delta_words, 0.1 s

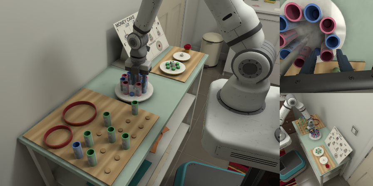R -6 603 840, 1 100 0, 93 -1 -37, 44. Base. Camera 1447, 0 62 79, 100 0 0

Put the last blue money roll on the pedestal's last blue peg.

R left 2 up 19 near 3 tipaway 0 B500500500
